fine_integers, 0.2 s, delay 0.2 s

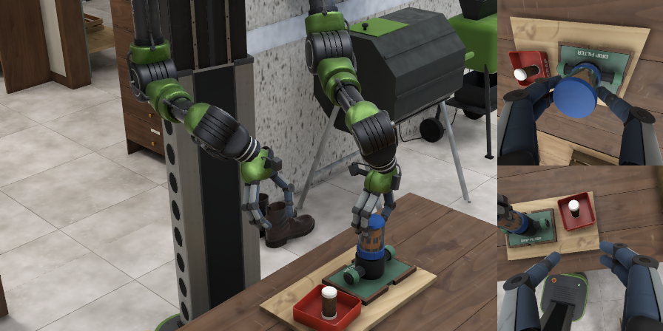R 506 -119 1006, 44 12 -89, 25 -97 0, 58, tips 0 -38 146, 12 36 147, -12 37 147. L 562 93 946, 6 -24 -97, -31 92 -25, 49, tips 0 32 144, 12 -33 146, -12 -35 147. Base. Camera 1780 -792 1844, -81 39 -44, 45 89 -4
50618,-11904,100609,-29730,-3755,-7105,5755,0,-3803,14572,1151,3645,14681,-1152,3679,14661,56230,9263,94585,-4956,30516,-3851,4907,0,3207,14435,1152,-3350,14627,-1151,-3469,14669,0,0,0

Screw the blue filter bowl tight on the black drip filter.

50628,-11879,100609,-29735,-3758,-7106,5828,0,-3830,14575,1151,3739,14682,-1152,3714,14665,56747,9409,94593,11451,30003,-3795,3405,0,-57,13162,1152,-577,13825,-1151,-488,13789,-9,15,3
